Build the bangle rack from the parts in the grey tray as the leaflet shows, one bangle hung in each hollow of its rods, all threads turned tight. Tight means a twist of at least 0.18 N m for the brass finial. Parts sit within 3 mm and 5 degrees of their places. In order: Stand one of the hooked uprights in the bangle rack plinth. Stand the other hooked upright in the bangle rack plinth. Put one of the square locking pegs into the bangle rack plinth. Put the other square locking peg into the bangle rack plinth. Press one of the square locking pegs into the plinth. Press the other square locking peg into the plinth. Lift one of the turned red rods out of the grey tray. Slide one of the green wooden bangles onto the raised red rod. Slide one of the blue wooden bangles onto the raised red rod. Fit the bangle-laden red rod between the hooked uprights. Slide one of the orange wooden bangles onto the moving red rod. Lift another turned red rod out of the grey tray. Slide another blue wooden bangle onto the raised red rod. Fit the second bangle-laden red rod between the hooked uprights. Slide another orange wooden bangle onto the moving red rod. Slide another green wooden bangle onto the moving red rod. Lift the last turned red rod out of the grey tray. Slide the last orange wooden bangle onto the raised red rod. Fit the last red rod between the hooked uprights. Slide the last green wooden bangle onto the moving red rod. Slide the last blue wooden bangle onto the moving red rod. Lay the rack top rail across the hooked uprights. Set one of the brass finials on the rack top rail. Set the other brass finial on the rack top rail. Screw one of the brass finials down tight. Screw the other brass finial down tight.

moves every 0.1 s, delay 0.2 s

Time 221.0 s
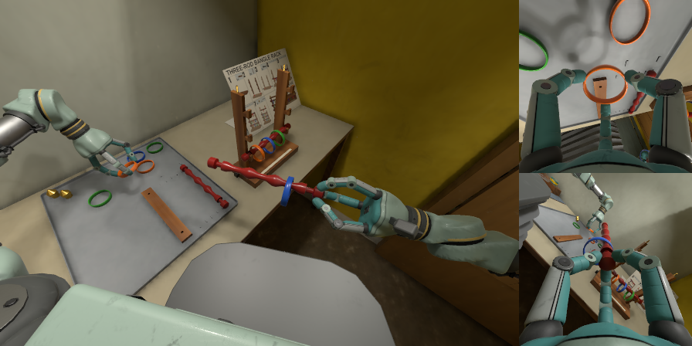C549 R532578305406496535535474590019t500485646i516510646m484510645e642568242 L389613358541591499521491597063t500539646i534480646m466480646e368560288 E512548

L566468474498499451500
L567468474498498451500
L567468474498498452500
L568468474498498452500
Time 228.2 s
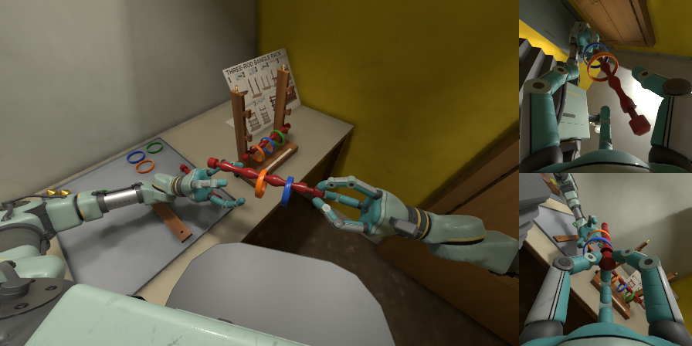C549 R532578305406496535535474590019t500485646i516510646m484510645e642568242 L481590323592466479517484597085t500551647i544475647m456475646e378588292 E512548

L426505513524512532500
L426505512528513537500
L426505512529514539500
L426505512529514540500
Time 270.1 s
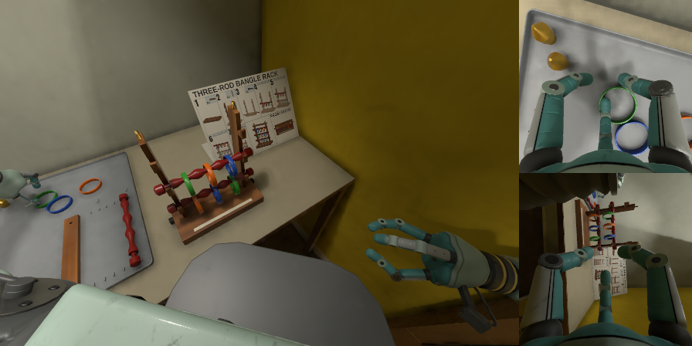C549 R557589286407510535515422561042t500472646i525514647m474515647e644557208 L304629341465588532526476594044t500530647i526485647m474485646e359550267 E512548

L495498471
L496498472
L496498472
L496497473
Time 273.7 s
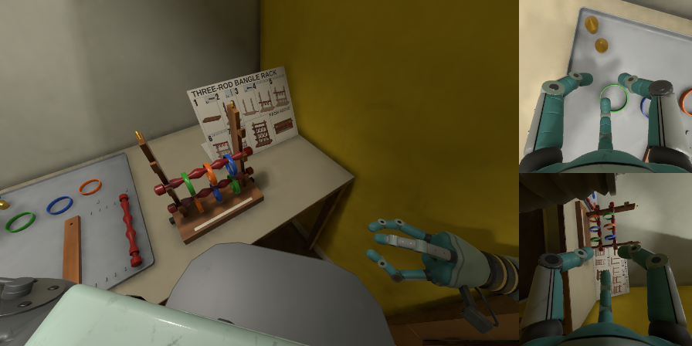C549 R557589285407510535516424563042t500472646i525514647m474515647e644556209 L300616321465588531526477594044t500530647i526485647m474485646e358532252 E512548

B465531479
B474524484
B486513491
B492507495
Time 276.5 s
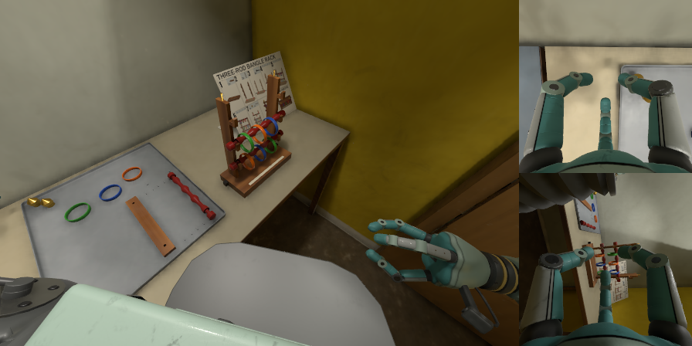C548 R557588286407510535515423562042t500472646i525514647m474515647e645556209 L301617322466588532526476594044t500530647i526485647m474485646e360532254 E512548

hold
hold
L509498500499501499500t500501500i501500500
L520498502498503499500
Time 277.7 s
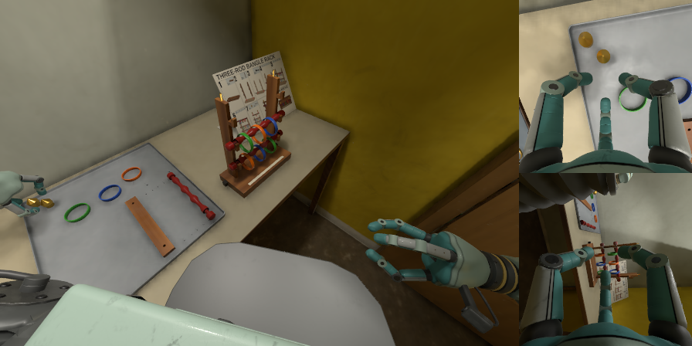C549 R557589286407510535515423562042t500472646i525514647m474515647e644556208 L334616327477594524539486591045t500531647i526485647m474485646e362522255 E512548

L573497511492510494500
L573497511492511494500
L573497511492511494500
L571497510492510494500
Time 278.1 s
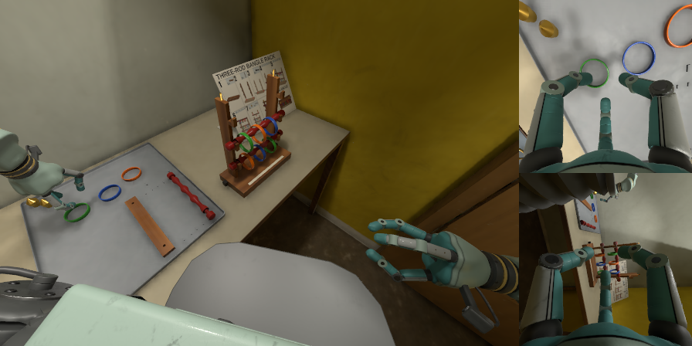C549 R557588286407510535515423563042t500472646i525514647m474515647e644556208 L361615331486598517550492586045t500531647i526485647m474485646e363521260 E512548

L561497508493508495500e498528525
L550497507495507496500e497533521
L541497506496506497500e499531521
L538497505496505497500e504517524
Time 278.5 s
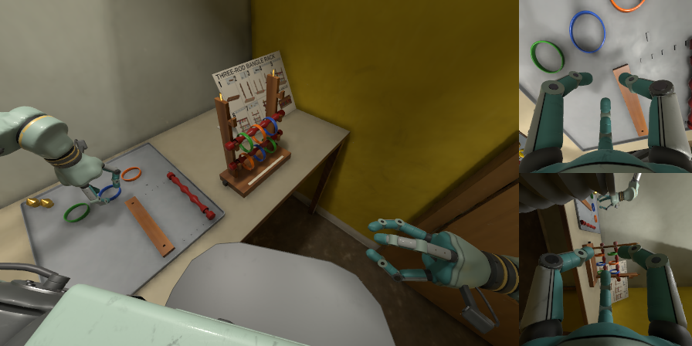C549 R557588285407510535515423562042t500472646i525514647m474515647e644556208 L385614335493599508559497581045t500531647i526485647m474485646e363528269 E512548

L538499505496505497500e512491529
L541500506497505497500e520475535
L544501507497505497500e524472538
L552505508497504497500
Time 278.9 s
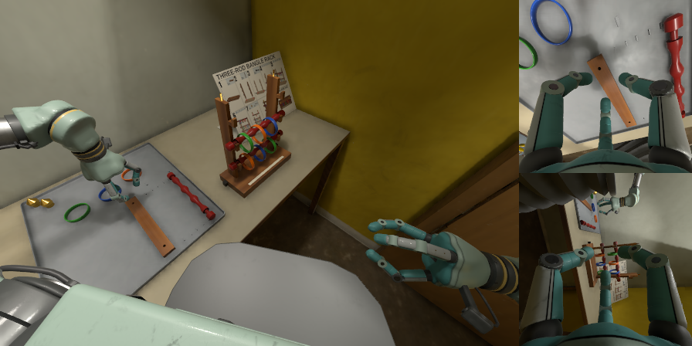C549 R557589285407510535515423562042t500472646i525514647m474515647e644556208 L399614337497600503564499577045t500531647i527485647m474485646e364534277 E512548

L560511509498503498500
L564517509499502498500
L563520509
L552517506
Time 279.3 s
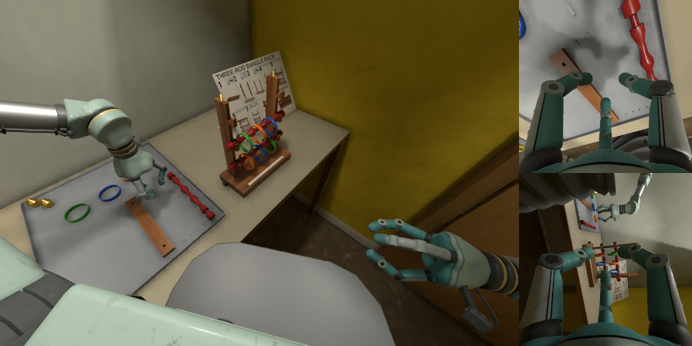C549 R557589285407510535515423562042t500472646i525514647m474515647e644556208 L418617340499600500568501573045t500531647i527485647m474485646e374525293 E512548

L538513504
L521506502
hold
L501500500
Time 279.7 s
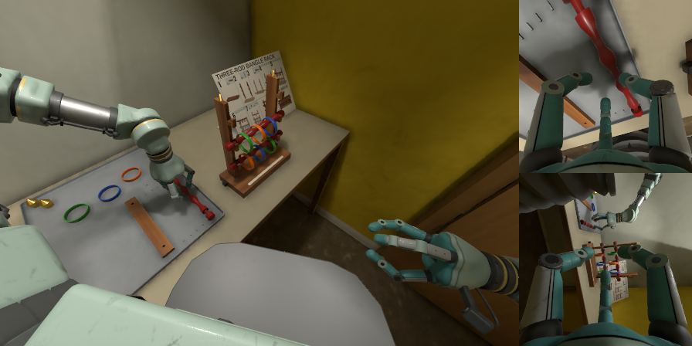C549 R557589285407510535515423562042t500472646i525514647m474515647e644556208 L435623342500600500568501573045t500531647i527485647m474485646e387523308 E512548

hold
hold
hold
hold
hold
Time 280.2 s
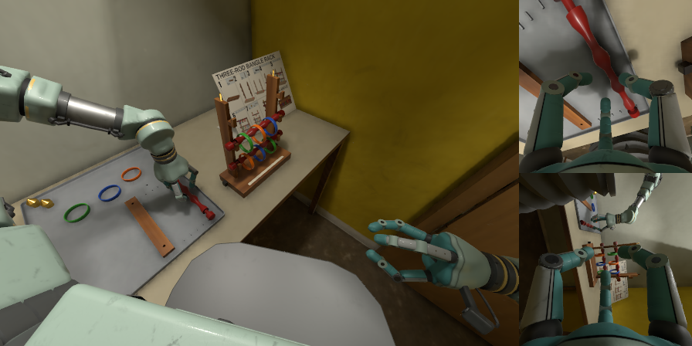C549 R557589285407510535515423562042t500472646i525514647m474515647e644556208 L437624342500600500568500573045t500531647i527485647m474485646e389524310 E512548

L498498499
hold
L498499499
hold
hold
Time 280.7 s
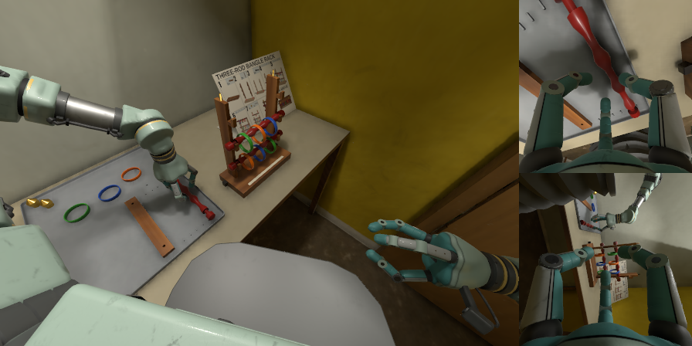C549 R557589285407510535515423562042t500472646i525514647m474515647e644556208 L436624342500600500568500573045t500531647i527485647m474485646e389523310 E512548

hold
L500505500
L500511500
L501517501
L500519500
L500517500e509506510
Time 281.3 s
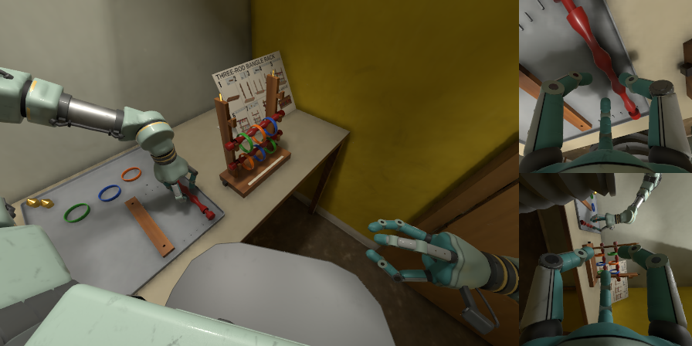C549 R557589285407510535515423562042t500472646i525514647m474515647e644556208 L436626343500600500568500573045t500531647i527485647m474485646e389525311 E512548

L500513499e510502509
L500507499
hold
hold
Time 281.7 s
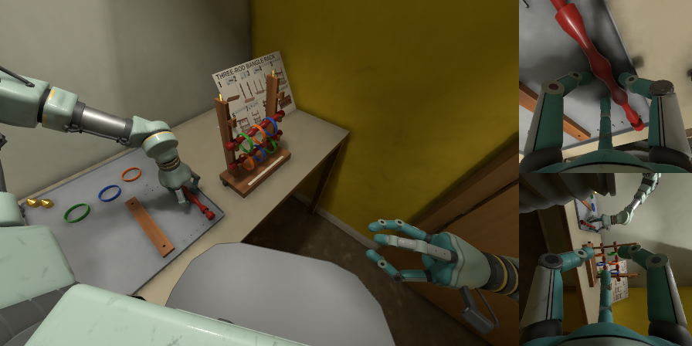C549 R557589285407510535515423562042t500472646i525514647m474515647e644556208 L437632343500600500568500573045t500531647i527485647m474485646e392527314 E512548

hold
Lt500495500i495502500m504502500
hold
Lt500495500i495503500m504502500
Lt500495500i495503500m504502500
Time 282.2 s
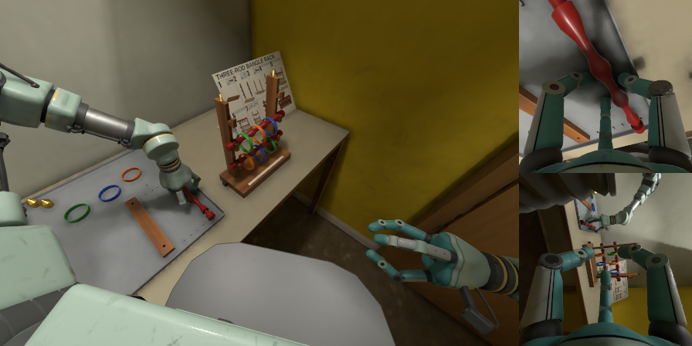C549 R557589285407510535515423562042t500472646i525514647m474515647e644556208 L437633343500600500568500573041t500528647i524486647m476486647e392527314 E512548

Lt500495500i495503500m504502500
Lt500495500i495503500m504502500
Li495503500m504503500
Lt500500499i495503500m504503500
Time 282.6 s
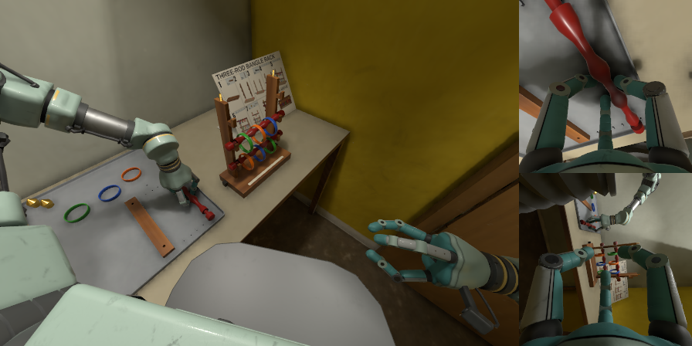C549 R557589285407510535515423562042t500472646i525514647m474515647e644556208 L437633343500600500568500573029t500522647i519489647m480488647e392527314 E512548

Li495503500m504503500
Lt500501500i495503500m504503500
Li495503500m505503500
Li495503500m505502500
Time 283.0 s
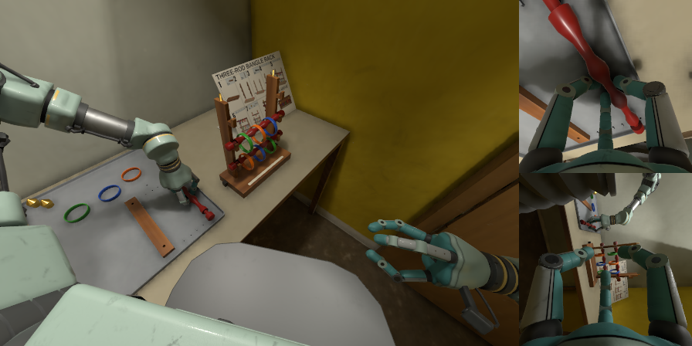C549 R557589285407510535515423562042t500472646i525514647m474515647e644556208 L437633343500600500568500573021t500522646i513493647m485491647e392527314 E512548

Li495503500m505503500
Li494503500m505503500
Li495503499m505503499
Lm505503500
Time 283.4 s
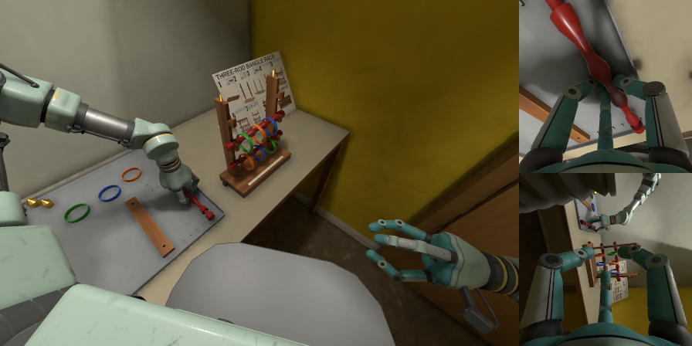C549 R557589285407510535515423562042t500472646i525514647m474515647e644556208 L437633343500600500568500573013t500523647i508495648m490494647e392527314 E512548

Lt500496499i495503497m504502498
Lt500492497i491505494m507504495
Lt500489496i487507492m511506492
Lt500490496i488507492
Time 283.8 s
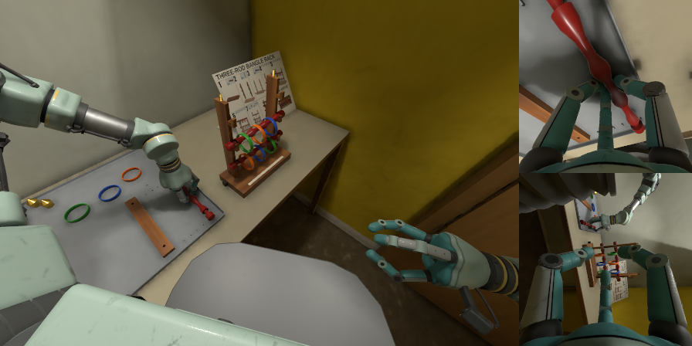C549 R557589285407510535515423562042t500472646i525514647m474515647e644556208 L437633343500600500568500573009t500523647i506497648m493496647e392527314 E512548

R497496503496500502500 L499495499i488507492
R491492510490500506500 L499490499t500491496
R482486521479501512500 L500480499
R472480533467501518500 L500469499
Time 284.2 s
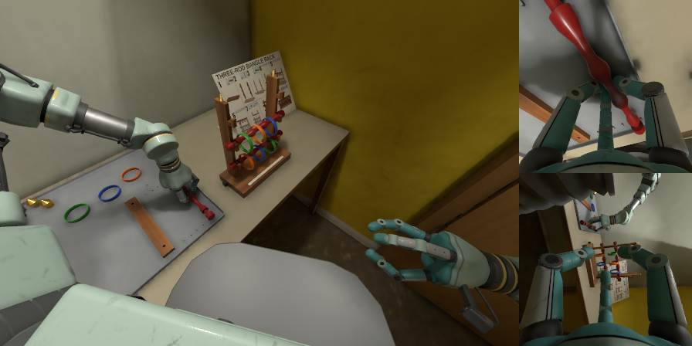C549 R556588286407510535516425564042t500472646i525514647m474515647e644556208 L437632343500600500568500573007t500521647i504497647m493497646e392527314 E512548

R469477536463502520500 L499459496500500497500
R473480531468501518500 L496454488500500490500
R482486519479501512500 L492454478500498482500
R490492508490501506500 L489455470501497474500
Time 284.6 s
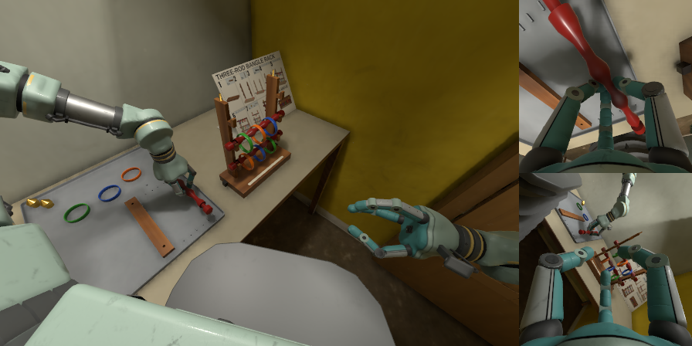C549 R547582297406503534530459586042t500472646i525514647m474515647e645553225 L436621342502600500568498573007t500521646i504497647m493497646e390521310 E512548

L487457466500495469500e433557420
L487459468497493469500e444580425
L488461473493492470500
L487467476488489471500e484604457
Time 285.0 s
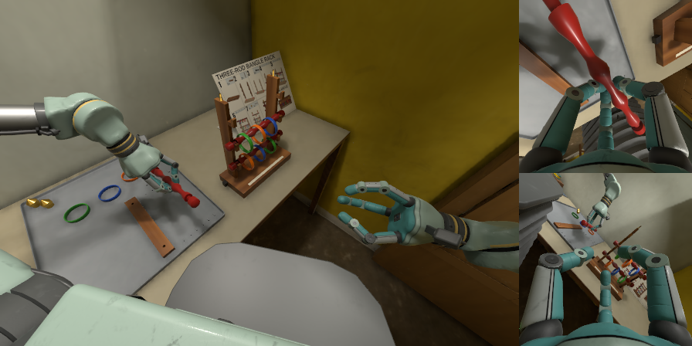C549 R544579301406500534533474591042t500472646i525514647m474515647e645553233 L434605332533594502561477576007t500521646i504497647m493497646e369529286 E512548

L487477476480485468500e498597465
L492487476474483468500e505575472
L506493481472486470500e508550484
L522495488475493476500
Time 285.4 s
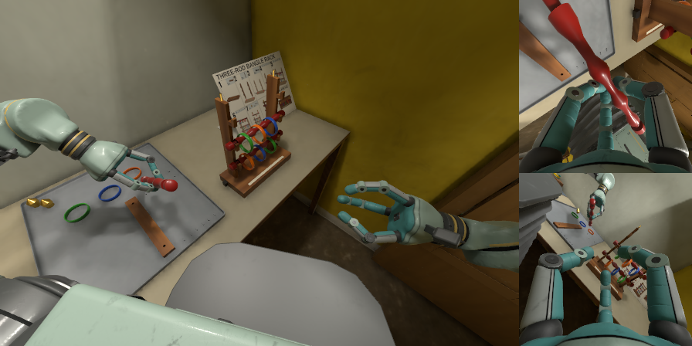C549 R544579301406500534533474591042t500472646i525514647m474515647e645553233 L431595324566575496538471588007t500521646i504497647m493497646e360565267 E512548

L537494496482500484500
L545493501487504490500e507499530
L549491503491506494500e510500537
L550491503493506496500e516510540
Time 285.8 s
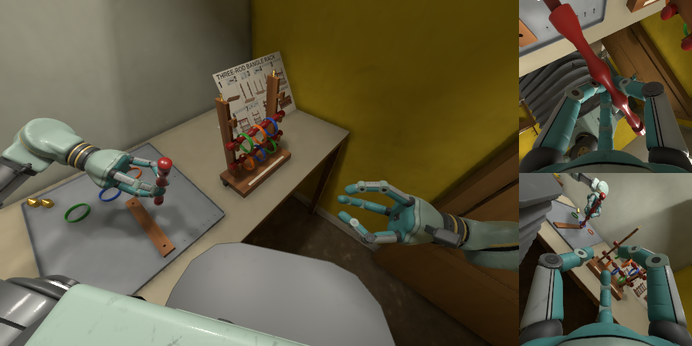C549 R544579301406500534533473591042t500472646i525514647m474515647e645553234 L440592320585550483526489596006t500521646i504497647m493497646e363579265 E512548

L550489502496506498500e524519543
L553488502497506501500
L559485501500507507500
L564483499502507513500
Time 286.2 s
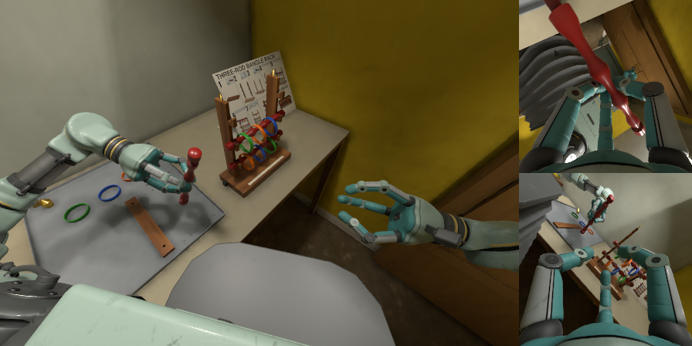C549 R544579301406500534533473591042t500472646i525514647m474515647e645553233 L457589321585544472533496594006t500520646i504497647m493497646e368581279 E512548

L565481497506506520500
L561480494509504527500
L552482491513501534500
L542484489516498539500
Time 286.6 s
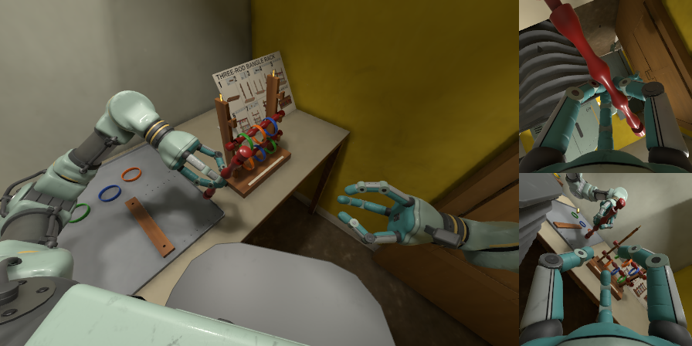C549 R544579301406500534533474591042t500472646i525514647m474515647e645553233 L479585320573559467541500591006t500520646i504497647m493497646e384585301 E512548

L535486487519496542500
L531487486521495545500
L526489487519495540500
L519491490515496531500
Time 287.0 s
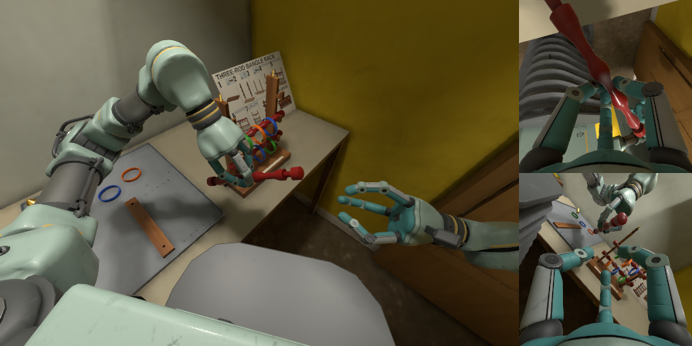C549 R544579301406500534533473591042t500472646i525514647m474515647e645553233 L494581317536591482539503592006t500520646i504497647m493497646e408566327 E512548

L511495494509497519500
L504497497505499509500
hold
hold
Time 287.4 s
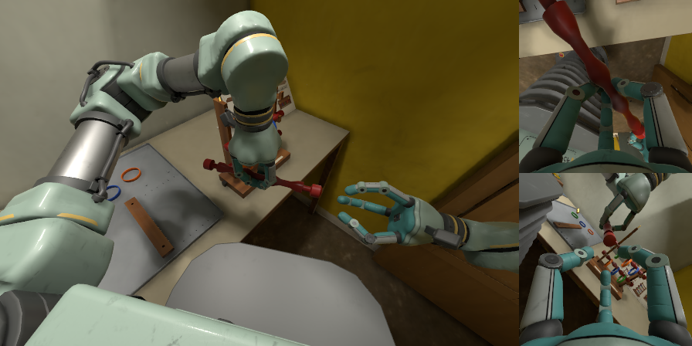C549 R544579301406500534533473591042t500472646i525514647m474515647e644553233 L499579314501600499534500594003t500517645i504499646m493499645e433541336 E512548

hold
hold
hold
hold
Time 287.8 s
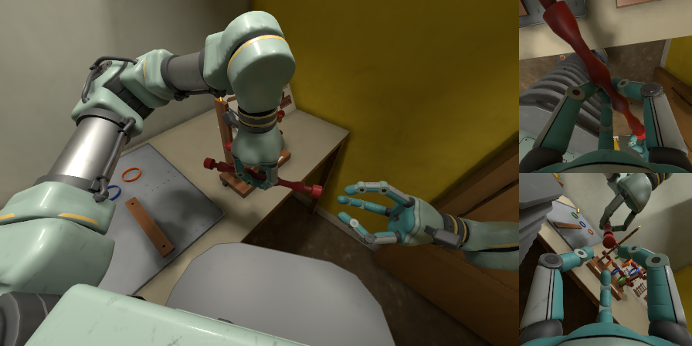C549 R544579301406500534533473591042t500472646i525514647m474515647e644553233 L499579314500600501535499594003t500517645i504499646m493499645e436540335 E512548

R498498500 L499499499
hold
hold
hold
R498499499
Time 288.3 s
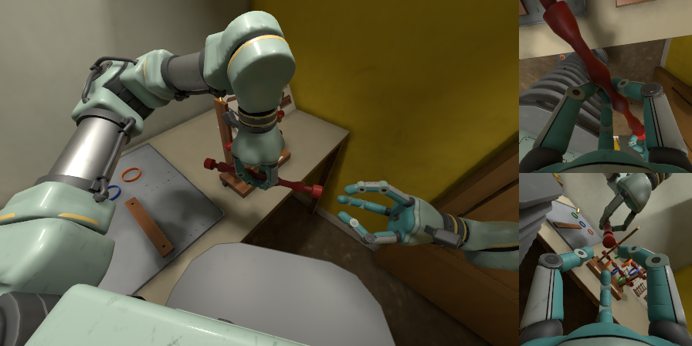C549 R544579301406500534533474591042t500472646i525514647m474515647e644553233 L500579314500600500535500594003t500517645i504499646m493499645e436540336 E512548

R494497500499500500500
R488495502
R480492506499499499500
R475491508
R473493508
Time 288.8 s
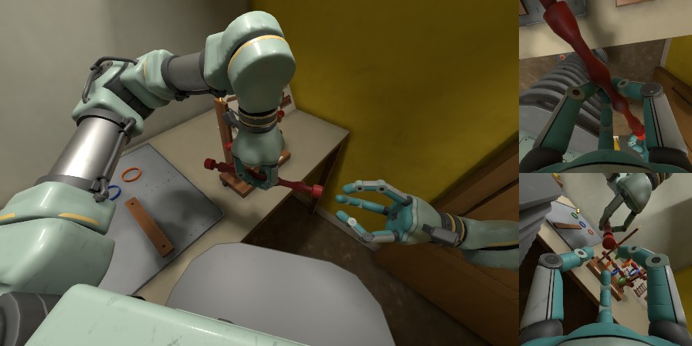C549 R542579301406500534533474591042t500472646i525514647m474515647e644553235 L500579314500600500535500594003t500517645i504499646m493499645e436540336 E512548

R476495507
R482497505 L499499498
R488498503
hold
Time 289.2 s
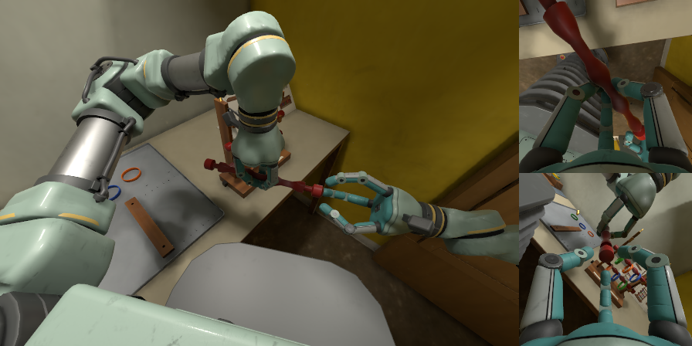C549 R534577304406501533532474591042t500472646i525514647m474515647e642554244 L500579314500600500535500594003t500517645i504499646m493499645e436540335 E512548

hold
hold
hold
hold
